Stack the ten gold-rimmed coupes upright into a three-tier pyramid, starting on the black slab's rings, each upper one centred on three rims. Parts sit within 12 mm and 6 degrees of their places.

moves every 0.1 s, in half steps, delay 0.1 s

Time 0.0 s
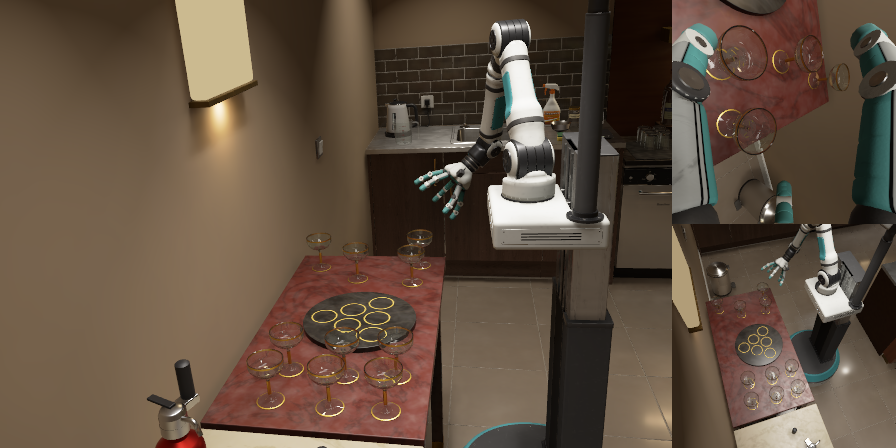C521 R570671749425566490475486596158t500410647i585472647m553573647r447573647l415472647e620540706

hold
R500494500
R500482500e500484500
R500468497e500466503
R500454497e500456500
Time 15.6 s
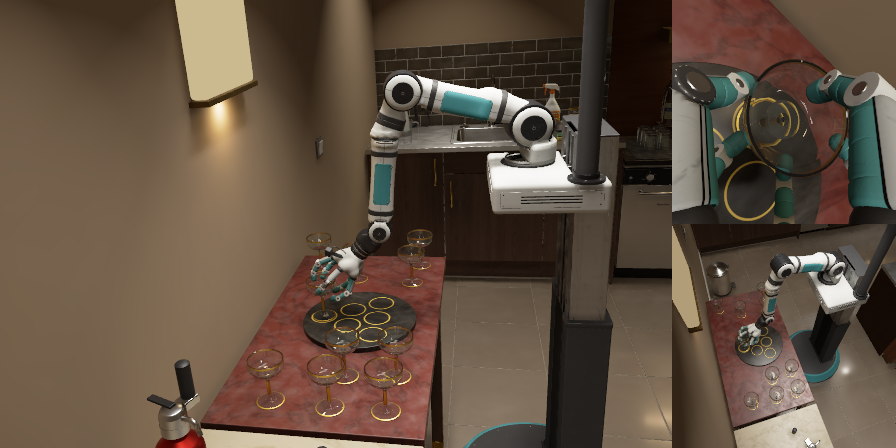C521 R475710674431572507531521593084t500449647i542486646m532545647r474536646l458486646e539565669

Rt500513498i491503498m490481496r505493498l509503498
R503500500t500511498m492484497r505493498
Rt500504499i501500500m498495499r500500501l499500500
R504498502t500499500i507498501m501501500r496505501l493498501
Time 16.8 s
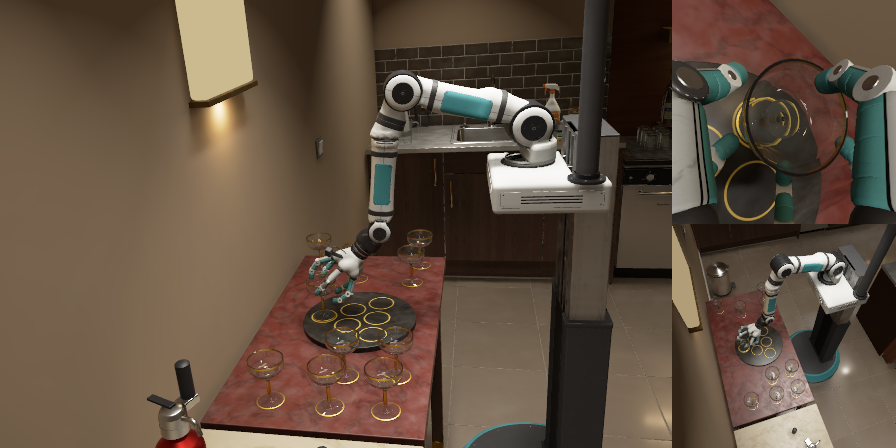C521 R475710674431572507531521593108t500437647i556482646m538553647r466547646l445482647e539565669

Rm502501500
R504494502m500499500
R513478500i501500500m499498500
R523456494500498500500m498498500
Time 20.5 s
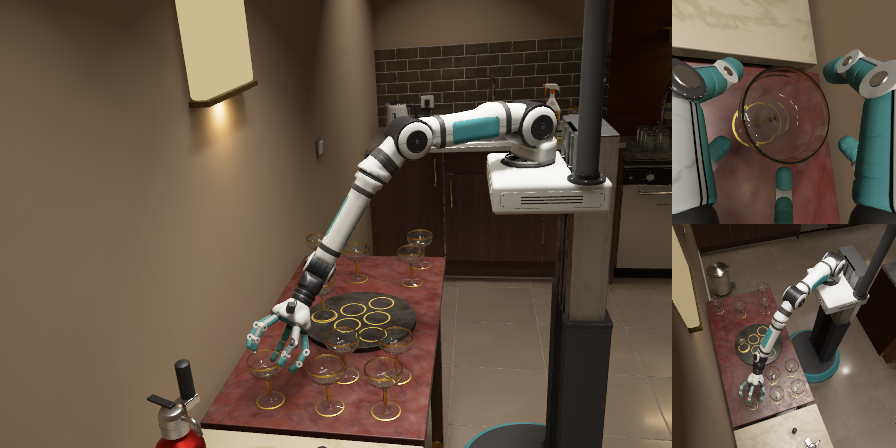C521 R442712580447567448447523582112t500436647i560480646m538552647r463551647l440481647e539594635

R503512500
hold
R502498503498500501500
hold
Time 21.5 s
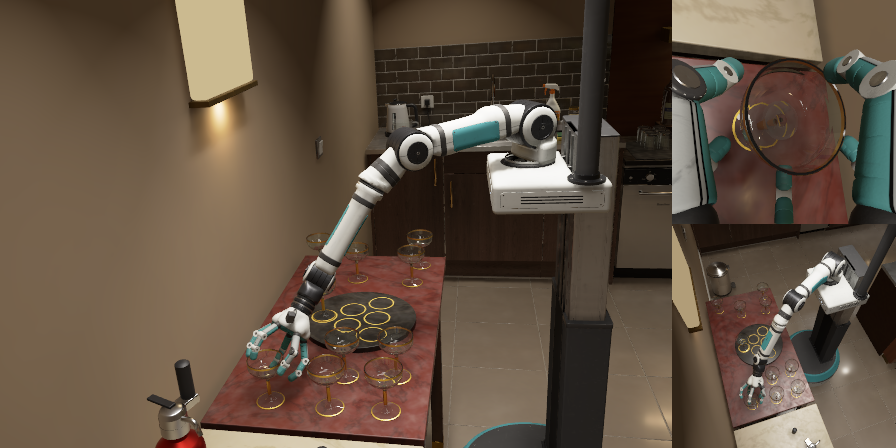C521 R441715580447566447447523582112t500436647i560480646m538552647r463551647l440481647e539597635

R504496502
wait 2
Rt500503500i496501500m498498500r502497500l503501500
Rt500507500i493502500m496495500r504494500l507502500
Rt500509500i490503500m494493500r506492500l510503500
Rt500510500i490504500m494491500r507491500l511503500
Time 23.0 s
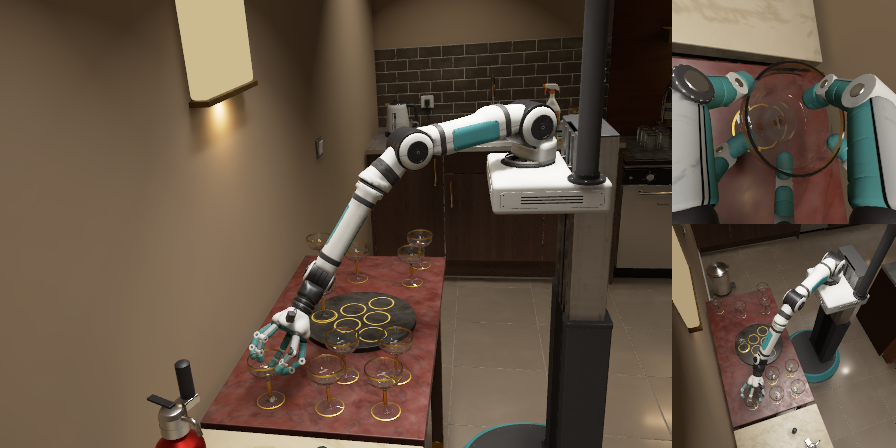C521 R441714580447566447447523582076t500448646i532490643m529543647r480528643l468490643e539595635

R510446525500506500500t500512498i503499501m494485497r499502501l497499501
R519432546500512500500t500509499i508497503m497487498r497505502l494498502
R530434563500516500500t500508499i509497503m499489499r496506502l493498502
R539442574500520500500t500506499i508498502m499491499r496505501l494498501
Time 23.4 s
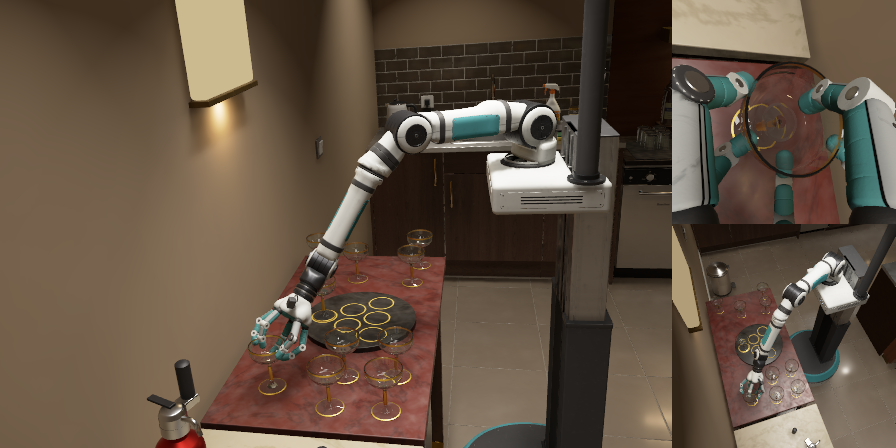C521 R444703588443566451453523585079t500448647i535489644m529544647r478530645l465489645e540578638

R544454580500520500500i506498501m499492499r497504501l495498501
R549464581500520500500i503499501m498491499l498499501
R555476579500522500500t500509499i497501500m495487498r502498500l503501500
R560486578500522500500t500513498i491503498m492483497r505493498l509503498
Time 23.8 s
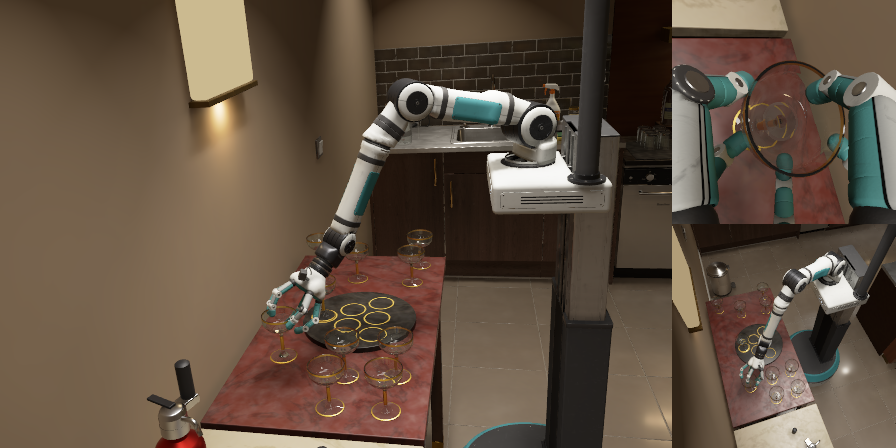C521 R453694605437566461467523592083t500448647i541487646m531544647r475535646l460487646e543562643

R562494578500522500500i491503497m492482496r506492497l509503497
R565498578500520500500t500511498i496501499m494484497r502497499l503501499
R566502576500520500500t500508499i503499501m496487498r498503501l497499501
R567506574500522500500t500507499i506498502m498489499r496506502l494498502
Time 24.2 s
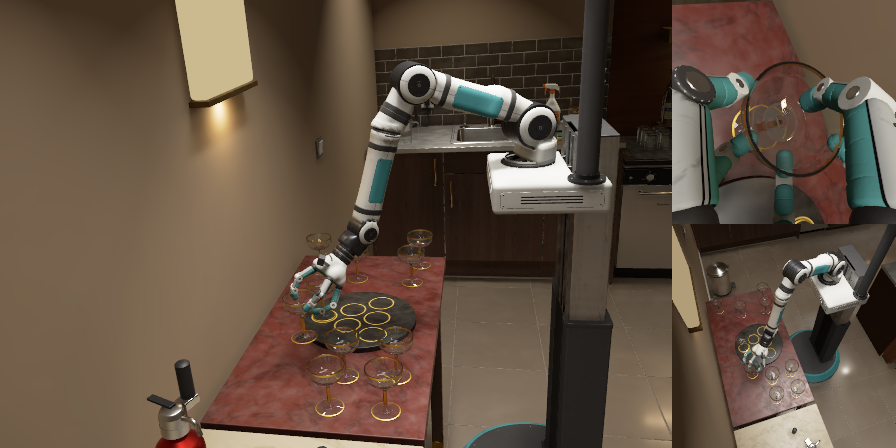C521 R467693622431567471482523596077t500449647i533489644m530544647r479529644l467489644e545555648

R569510573500522500500t500506499i507498502m498491499r496506502l493498502
R567512574500522500500t500505499i506498501m498492499r497504501l494498501
R567512574502522499500i505498500m498493499r497503500
R566514573502522499500t500506499i501499500m497492499r499501500l499500500
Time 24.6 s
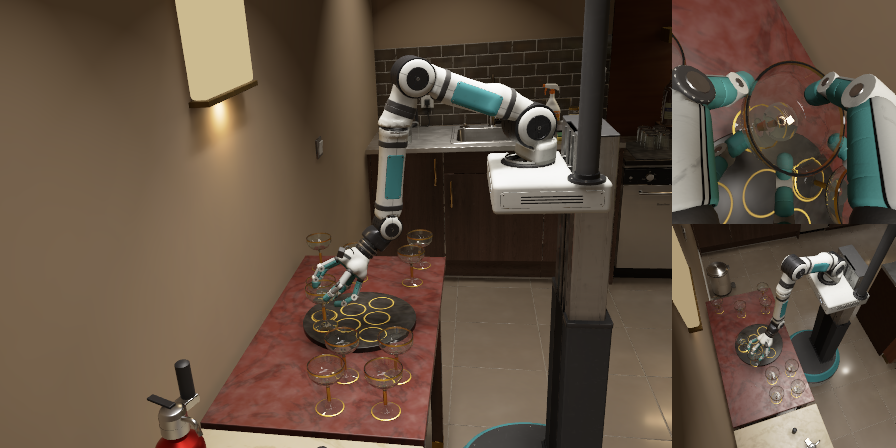C521 R481696639428567483498523597083t500448647i541487646m531544647r475535646l460487646e545554653

R565514571500522500500t500509499i496501499m495487498r502496499l504501499
R563516570500520500500t500513497i490503497m491483496r506492497l510503497
R550520560500518500500t500515497i488504497m489480495r507490497l512504497
R531522542500512500500t500513498i494502499m492483497r504495499l506502499
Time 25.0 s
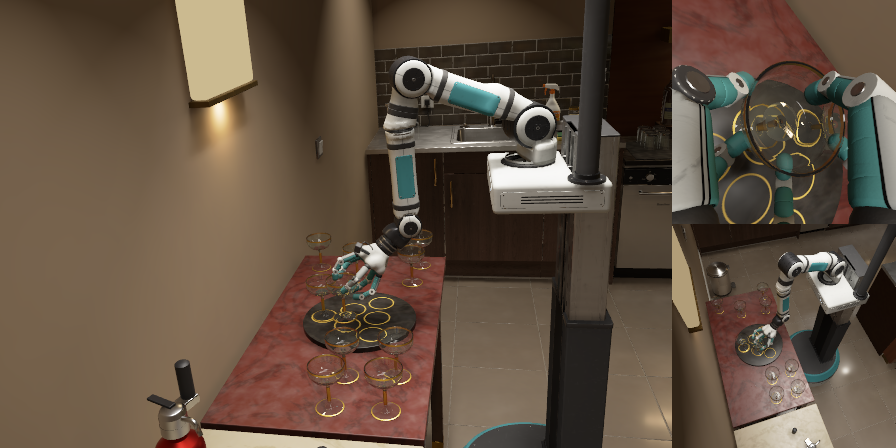C521 R494700655426567494514523596078t500449647i535488644m530544647r478530644l465489644e543557659

R516518523501508502500t500510499i502500501m496485498r499502501l498499501
Rt500508499i507498502m498487499r497505502l494498502
Rt500506499i508498502m498489499r496506502l493498502
Rt500505499i507498501m498491499r496505501l494498501
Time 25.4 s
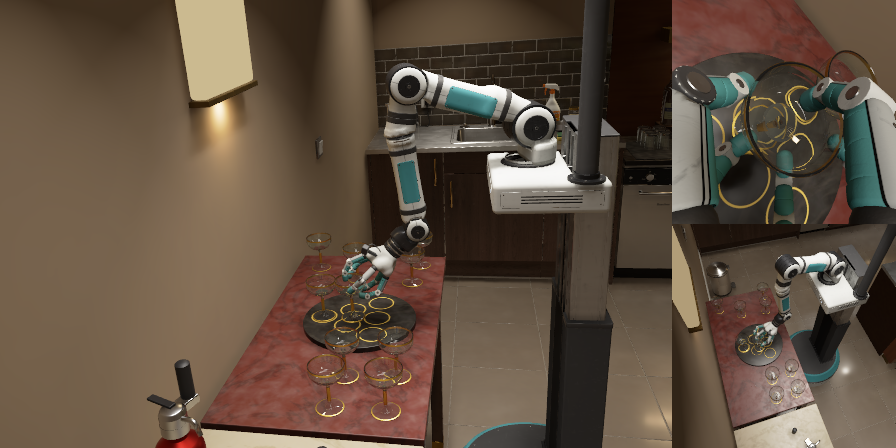C521 R497703659426567498518523596079t500449647i536488645m531544647r478531645l464488645e541559660

Ri505498501m497492499r497504501l495498501
Rt500504500i504499501m498493499r498503501
Rt500507499i499500500m496490498r500499500l501500500
R501498502t500510498i494502498m493486497r504495498l506502498
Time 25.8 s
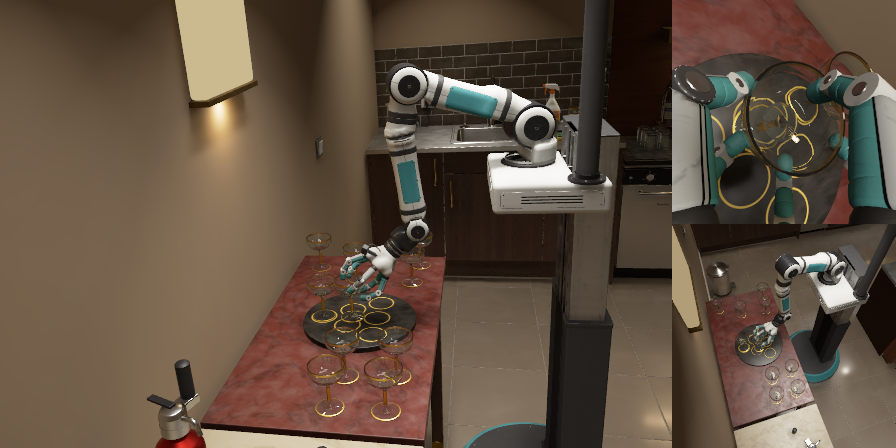C521 R497703659426567499518523596084t500448647i542487646m531544647r474536646l459486646e541559660

Rt500511498i493502498m493485497r505494498l507503498
R502498503m494486498r503496499l504502499
R502498503t500508498i500500501m496488498r499500500l499500500
Rt500507499i504499501m497489499r497503501l496498501
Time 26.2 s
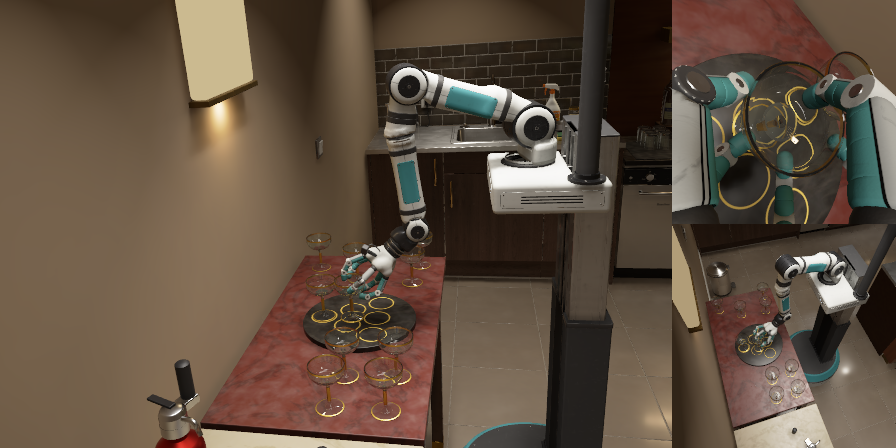C521 R497703659426567499518522596079t500449647i536488644m530544647r478530645l465489645e541560660

R501498502t500505499i506498501m499492499r496505501l494498501
R493506501i505498501m499493499r497505501l495498501
R484514500m498492499
R483518498t500508499i497501500m495487498r502498500l503501500
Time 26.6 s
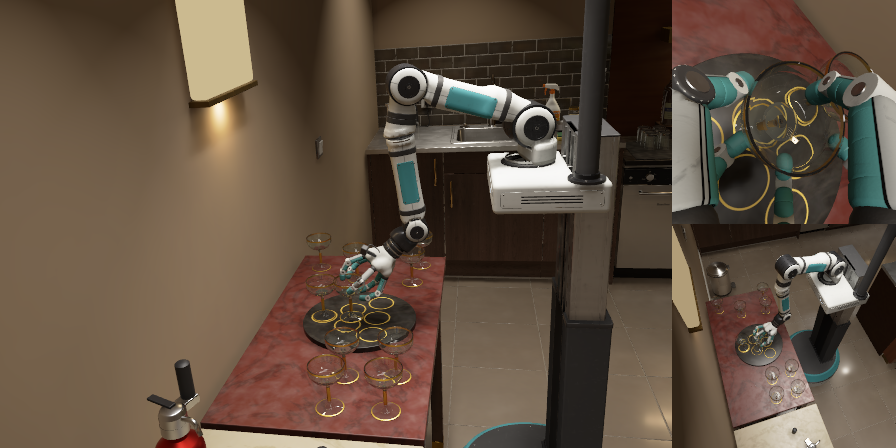C521 R495705659426567499518523596083t500448647i541487646m531544647r474535646l459487646e541561660

R489520499t500512498i491503498m491483497r506492498l509503498
R497518500t500514498i489504497m490481496r507490497l511504497
R501512502t500513498i494502498m492483496r504495498l506502498
R501504502t500510498i502500500m496486497r499502500l498499500
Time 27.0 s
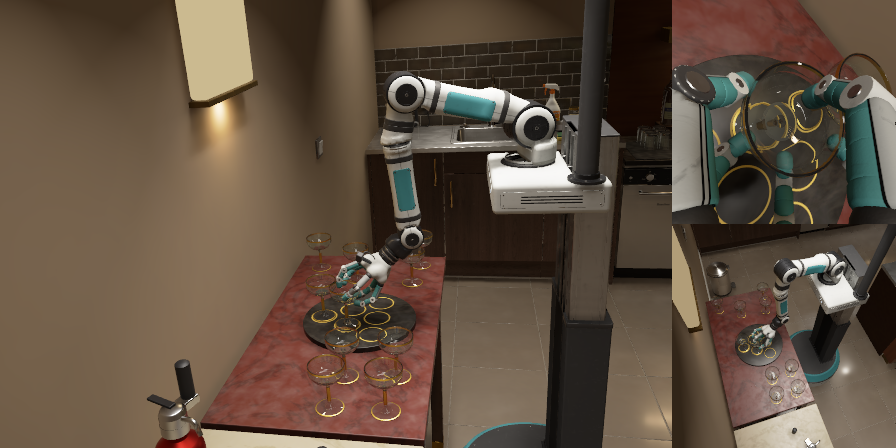C521 R493709658426567499518523596077t500449647i533489644m529544647r479528644l467489644e539566660

Rt500508499i506498502m498488498r496505502l494498502
Rt500506499i508497502m499490499r496505502l493498502
Ri506498501m498491499r496505501l494498501
Rt500504499m498494499r498502500l497499500
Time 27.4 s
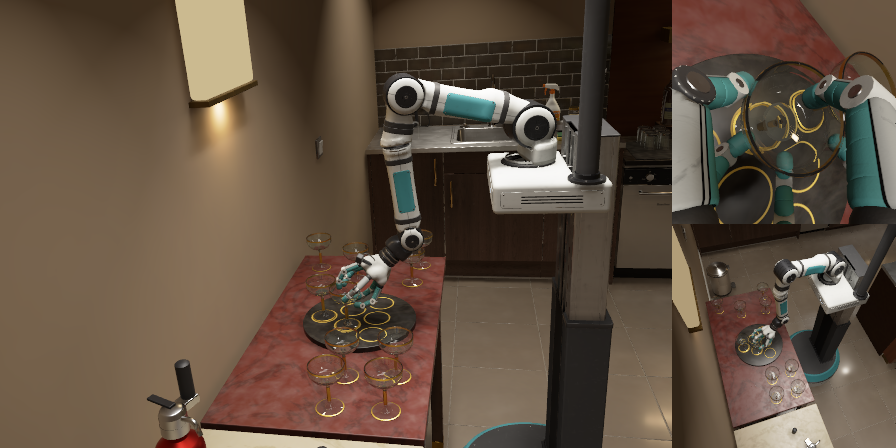C521 R493710658426567499518523596081t500448647i538487645m531544647r476533645l462488645e539566660

Rt500501500i499501500m499498500r501499500l501500500
Rt500500501i496501500m499500500l503501500
Rt500499500i497501500m500501500
Ri499500500l501500500
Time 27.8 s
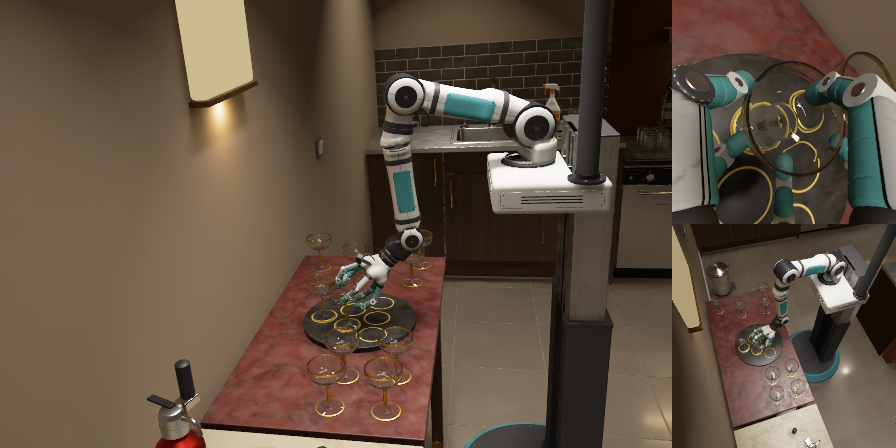C521 R493710659426567499518523596083t500447648i538488645m531545647r476533645l462488645e539566660

Rt500499500i501500500m501500500r499501500l499500500
Rt500497500i503499500m502502500r498503500l497499500
Rt500494499i509497500m505505499r494508500l491497500
Rt500492500i516495501m506507500r490513501l484495501
Rt500490500i518494501m507508500r489515501l482494501
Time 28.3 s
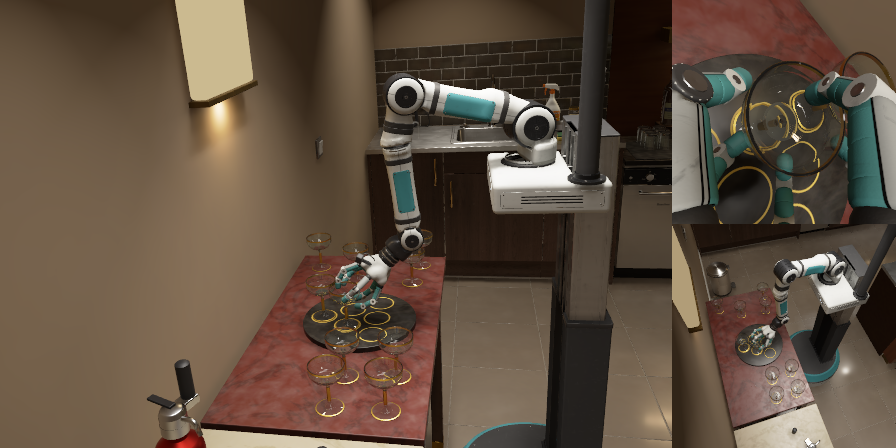C521 R493710658426567499518523596093t500442647i543486646m534549647r473538646l457486646e539566660

Ri515495501r492512501l486495501
Rt500497500l492497500
R505496503m501500500r498503500l496499500
R515478509499500498500t500502500m499499500
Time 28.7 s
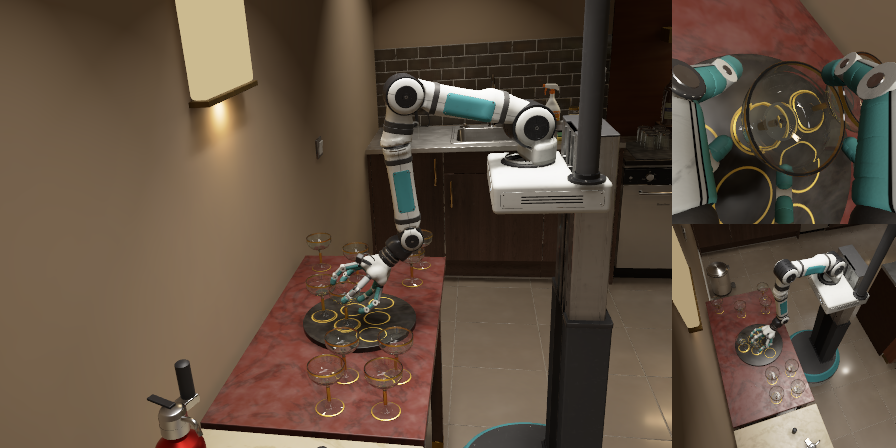C521 R493710659426567499518523596115t500434647i560481647m540555647r463551647l441480647e539566660

R528460519499502498500m498498500
R538450544500508497500m498497500
R542452572501512494500
R535462592499514496500
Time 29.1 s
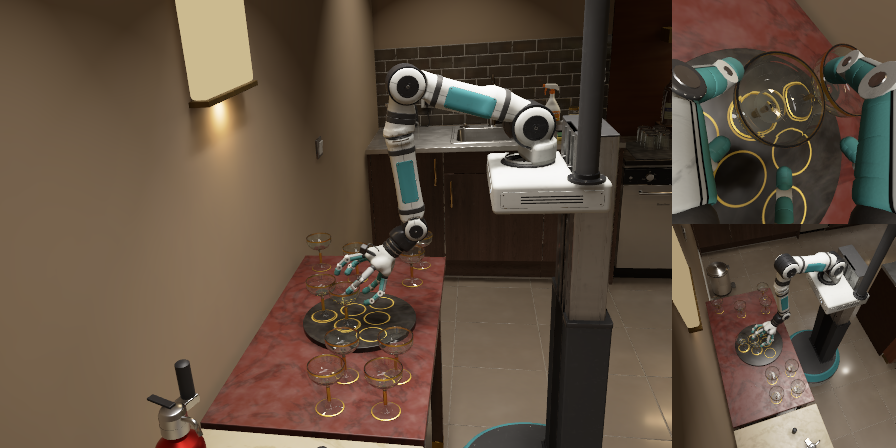C521 R499701665427568501523522595113t500436647i561480647m538553647r463552647l440480647e543555667

R527472601499516496500
R521478606499516496500
R518480606499516496500
R517482607499516496500
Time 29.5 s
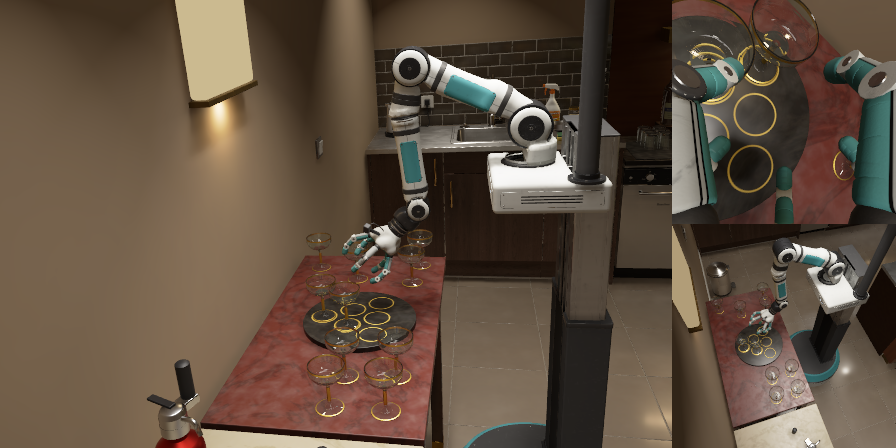C521 R504696688430571509534522591112t500436647i561480647m538552647r463552647l440480647e549549684

R514484607499516496500
R514486607499516496500
R511484607500518497500
R512486605499518496500
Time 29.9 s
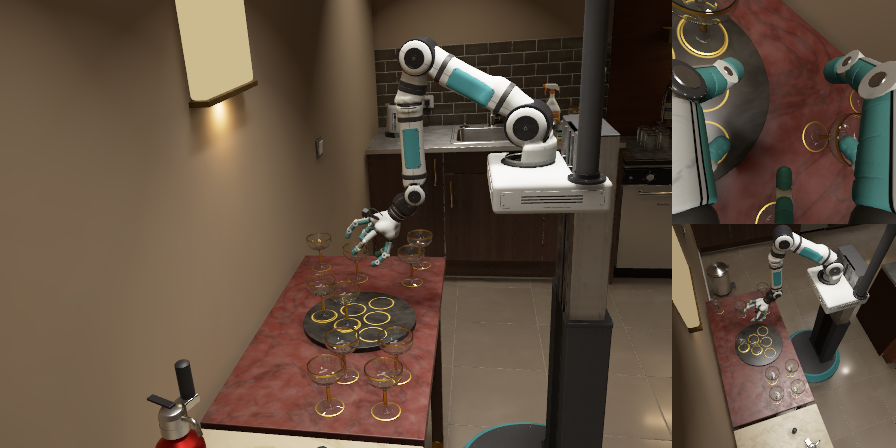C521 R507693712434573516545522586112t500436647i561480647m538552647r463552647l440480647e558545699

R511488607499516496500
R508492606499516496500
R505498599499516496500
R500506574499512496500
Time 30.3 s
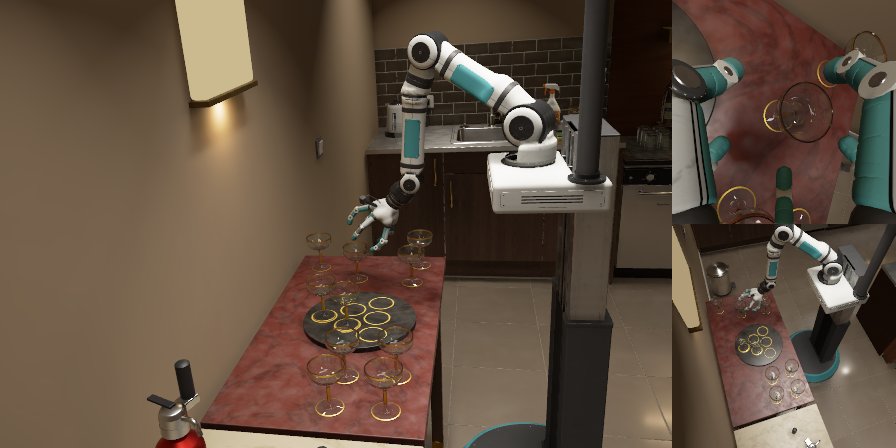C521 R508691735439576523557521580112t500436647i561480647m538552647r463552647l440480647e565544709

R495512548500506497500
R497508522
R501502504500502500500
hold
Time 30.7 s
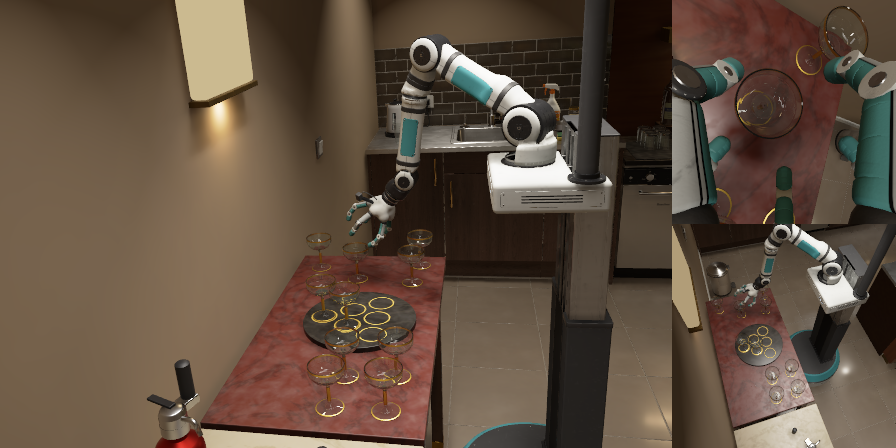C521 R508693745441577526560520577112t500436647i561480647m538552647r463552647l440480647e565546712

hold
hold
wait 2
R500498497
hold
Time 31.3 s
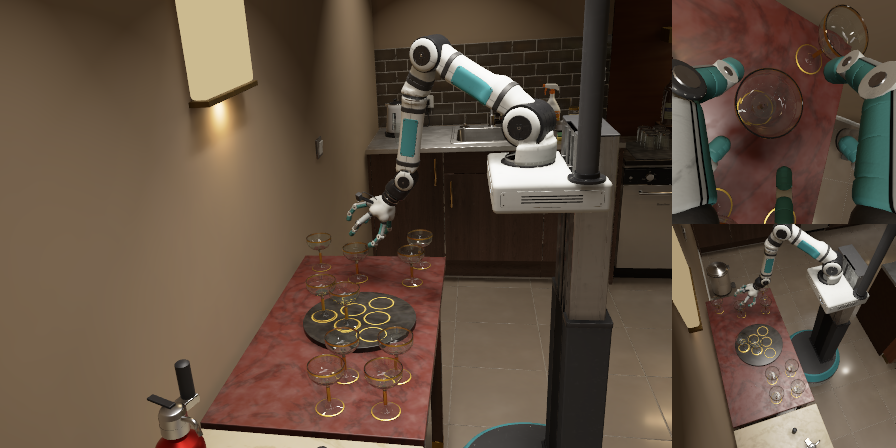C521 R508693744441577526561520577112t500436647i561480647m538552647r463552647l440480647e565546711

hold
hold
R497522500
R490550497
R486570498
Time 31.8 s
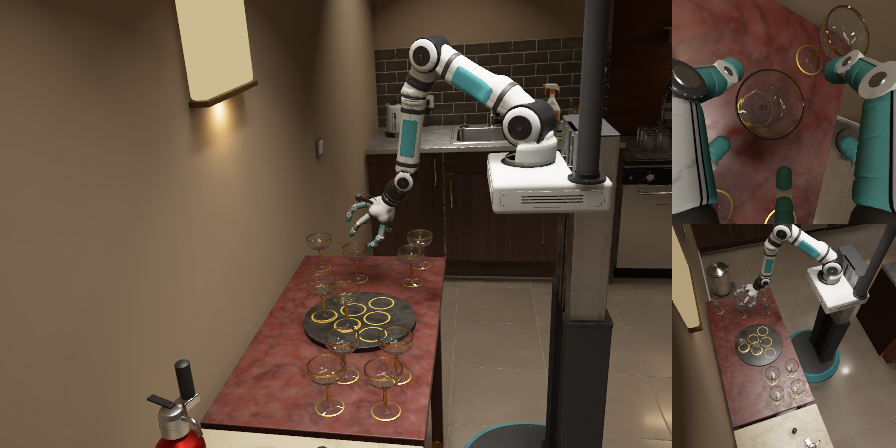C521 R507697744441577526561520577112t500436647i561480647m538552647r463552647l440480647e562551713

R487576500503500500500
R493566501
R496548501
R498522501
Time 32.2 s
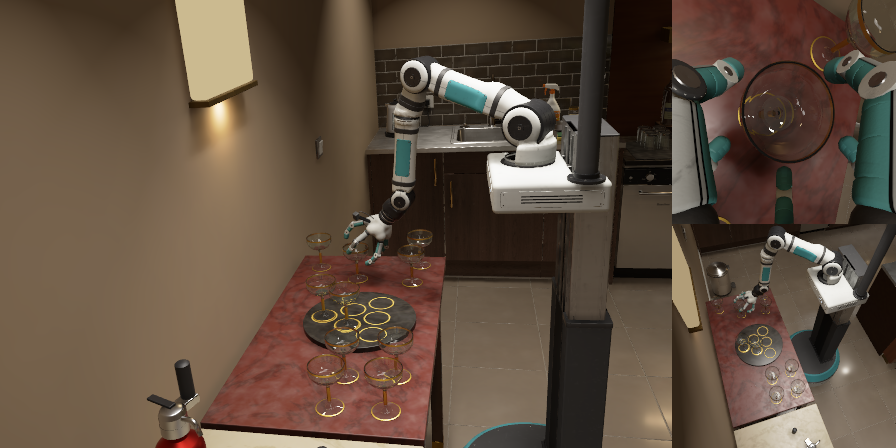C521 R504712744441577527561520577112t500436647i561480647m538552647r463552647l440480647e557565715

R502504499
hold
hold
Ri499500500m499499500r501499500l501500500
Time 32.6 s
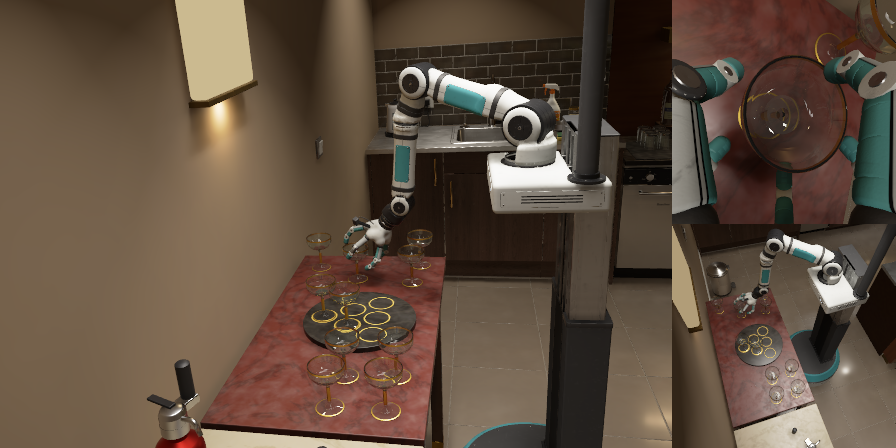C521 R504714744441576527561519577112t500436647i561480647m538552647r463552647l440480647e556566715

Rt500504500i496501500m497496500r503496500l505501500
Rt500508500i492502500m495494500r505493500l508503500
Rt500510500i490503500m494492500r506492500l510503500
Rt500510500i489504500m493491500r506491500l511504500
Rt500504500i495502500m497496500r503496500l505502500
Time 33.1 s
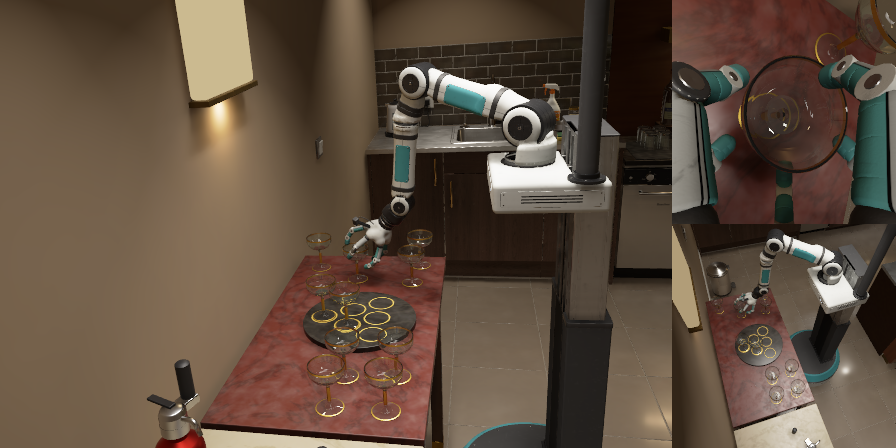C521 R504714744441576527561519577095t500445647i552483647m533545647r468544647l448483647e556566715

Rt500498500i495502500m501500500r503496500l504501500
Rt500505499i495502499m496494499r503495499l505502499
Rt500512497i488504497m491487497r508489497l513504497
Rt500517496i483505495m488482495r510486495l517506495
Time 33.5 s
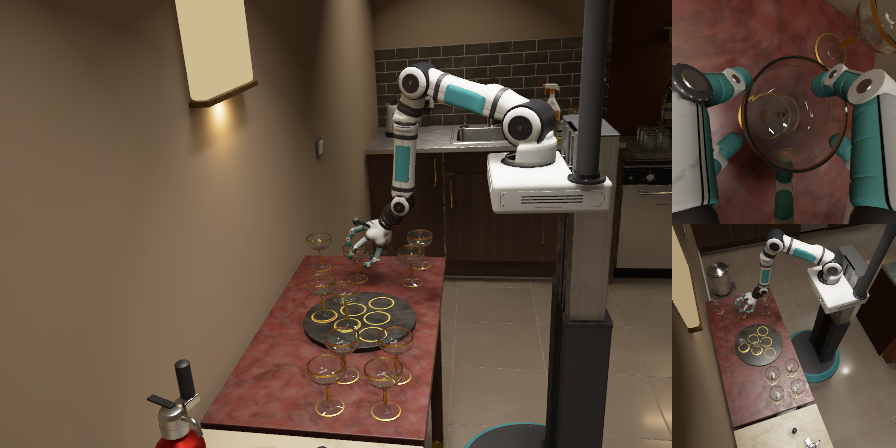C521 R504714744441576527560519577088t500445647i545486646m531544647r472538646l455486646e556566715

R502496499t500515497l513504496
R501480492500496500500t500517497i490503497m489479495r506492497l510503497
R500462477500490500500t500516498i497501500m491480496r502497500l504501500
R498456456500480500500t500514498i502500501m493482497r500500501l499500501
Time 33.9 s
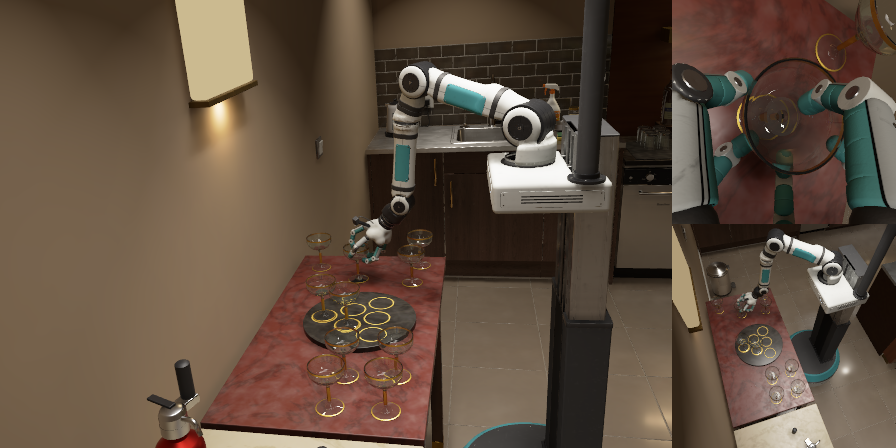C521 R503711743441577525559519579077t500447646i529490642m529545646r481527642l469490642e557562714

R498462437500470500500t500511499i506498503m496485498r498503502l496499502
R498470427498464501500t500508499i508497503m498487499r496505502l494498502
R498478424498464501500t500507499i508497502m499489499r496506502l493497502
R498482424500464500500t500506499i507498501m499490499r496506501l493497501
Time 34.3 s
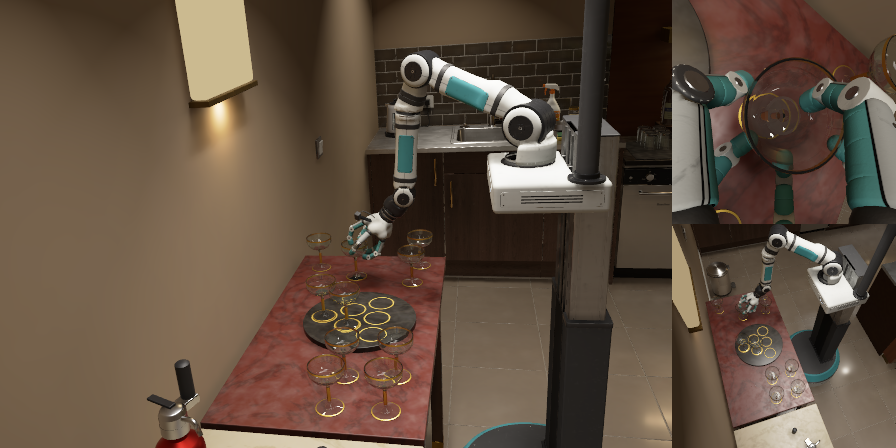C521 R503704729437577511540520590081t500447647i535488645m531545647r478531645l465489645e558555710

R500486423500464500500i504499501m497489499r498503501l497499501
R503488423498464501500t500510498i498501499m494485497r502497499l503501499
R502488422498462501500t500514497i491503497m490481496r506491497l510503497
R502488422498462501500t500516497i488504496m488478495r507489496l512504496
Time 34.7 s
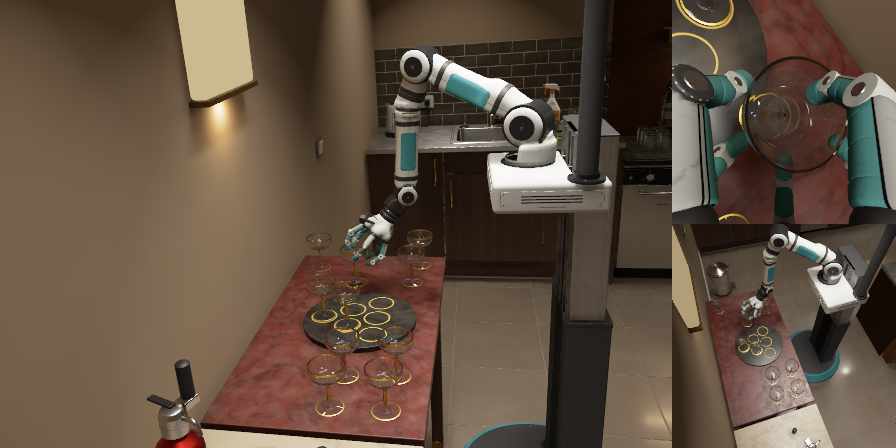C521 R503702711436577494514519597082t500447647i538488645m531544647r477532645l462488645e556553706

R502490422500464500500i492503498m490479495r505493498l508502498
R501494425500466500500t500513498i500500501m493482497r500500501l500500501
R498498427497468500500t500510499i506498503m496485498r497505502l494498502
R495506443497474500500t500508499i509497503m497487498r496507502l492498502
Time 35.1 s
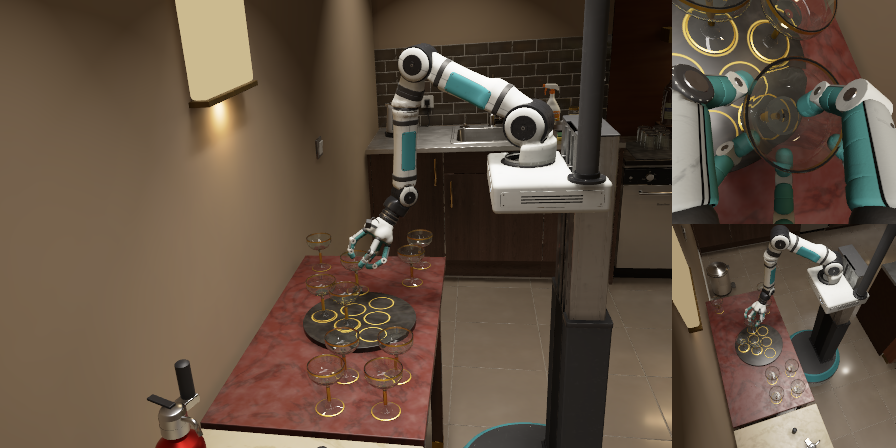C521 R503700694440577477487519597077t500447647i531490643m530544647r480527644l469490644e554552700

R494512464500484500500t500506500i508497502m498489499r496507502l492498502
R496510483500492500500t500506499i507498501m498491499r496505501l494498501
Rt500508499i502499500m496489498r499501500l499499500
R503498500498500501500t500512498i495502498m493485497r503495498l505501498
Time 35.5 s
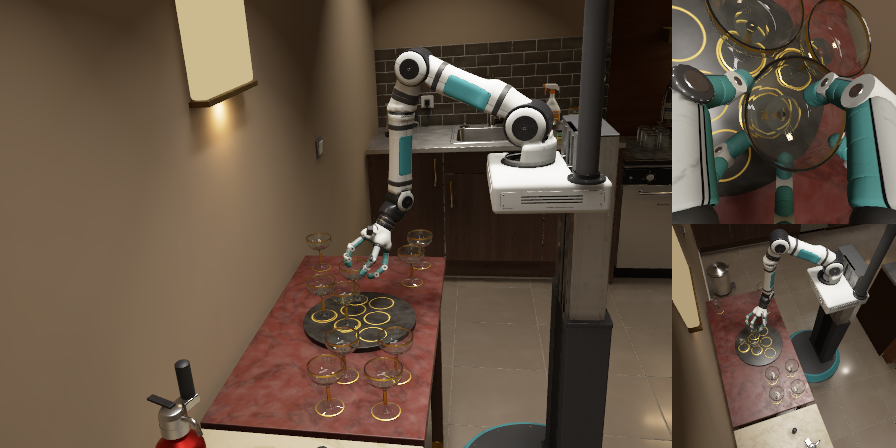C521 R501703686444577470477520595084t500446647i540487646m532544647r475534646l460487646e552554698

Rt500516497i488504496m489480495r507490496l512504496
Rt500517496i488504496m488479494r507490496l512504496
R496506498t500515497i495502499m490480496r503495499l506502499
R491516495t500512498i503499501m494483497r498502501l497499501
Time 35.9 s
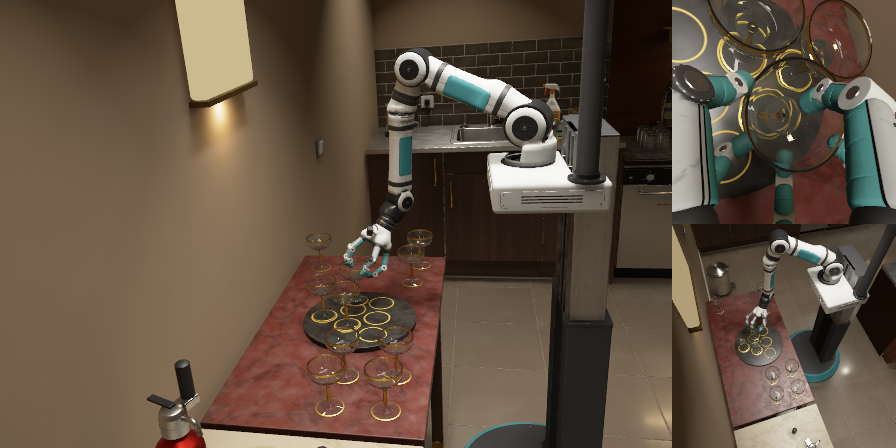C521 R501703686443577470477520595076t500448647i529491642m530544647r481526643l470490642e551555698

R491522495t500509499i508497503m496486498r496505502l493498502
R492522496t500507499i509497503m498488498r496507502l492498502
R497516500t500506499i508497502m498490499r496506502l493498502
R501510502
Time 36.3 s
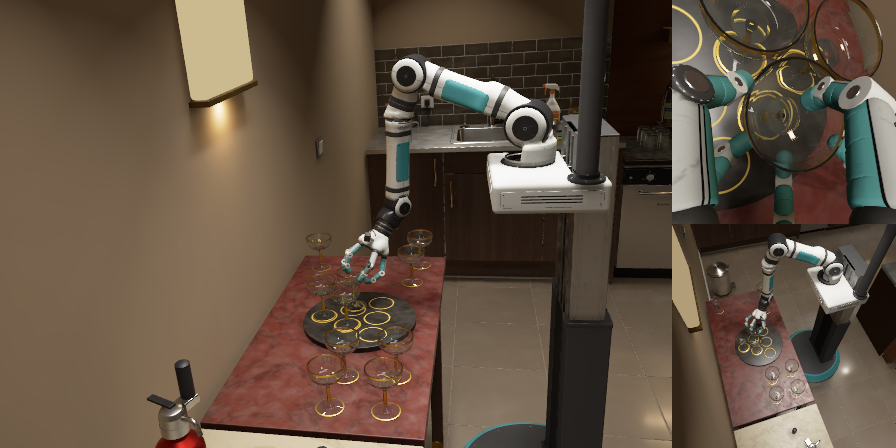C521 R499708685444577470477520595082t500447647i537488645m531544647r477532645l463488645e549559698

R503504500t500509499i499500500m495486498r501499500l502500500
Rt500513498i492503498m491482497r505493498l508502498
Rt500516497i488504496m488478495r507490496l512504496
Ri492503497m490480495r505493497l508503497
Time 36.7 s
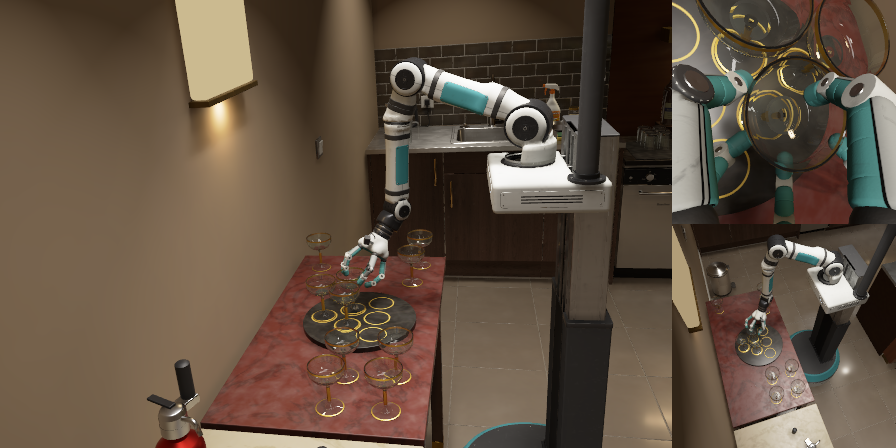C521 R499709685443577470477520595079t500447647i535489644m531544647r479530645l466489644e548560698

Rt500513498i501500500m493483497r499500500l499500500
Rt500510498i507498502m496486497r496505502l494498502
Rt500508499i509497503m497489499r495507503l492497503
R502500503t500506499i508497502m498490499r495507502l492497502
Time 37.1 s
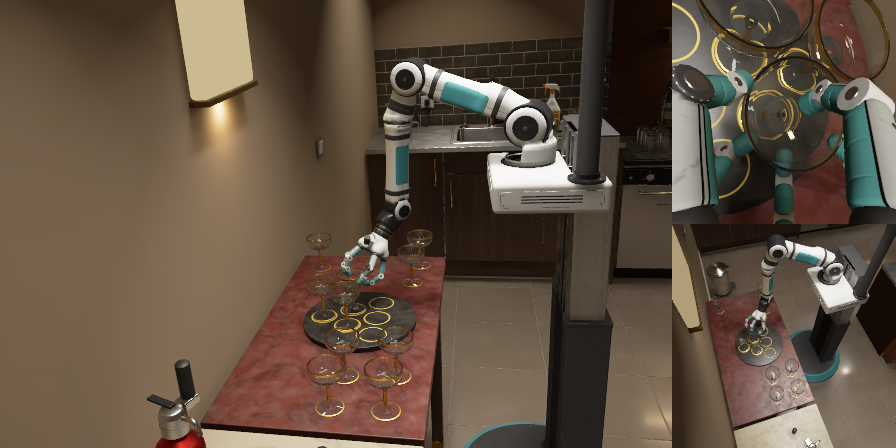C521 R499709685443577470477520595079t500447647i534489644m531544647r479529644l466489644e548560698

Rt500507499r497504501l495498501
Rt500509499i499500500m494487498r501499500l501500500
Rt500513498i493502498m491483496r505493498l508503498
Rt500517497i488504497m488479495r508490496l512504496
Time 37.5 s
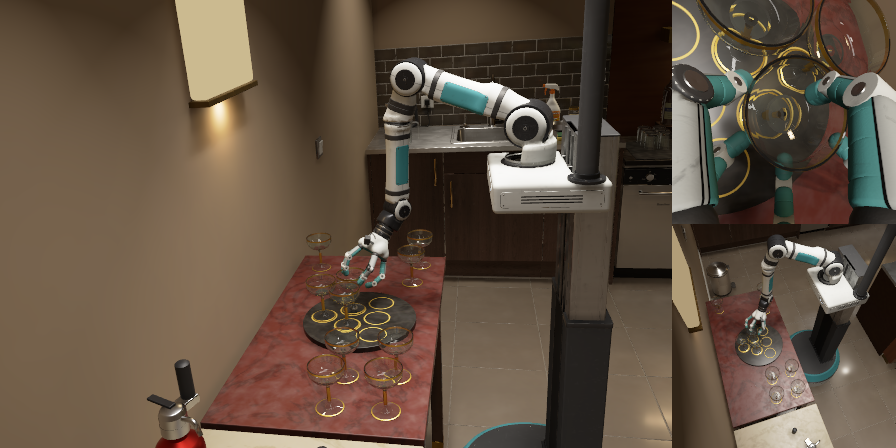C521 R499709685443577470477520595083t500447647i539487645m532544647r476533646l462487645e548560698

Rt500508499i496501499m494489498r502497499l504501499
Rt500499500i506498502m501500501r496506502l493498502
Ri509497502m501501500
Rt500499500i507498501m501501500r495506501l493498501
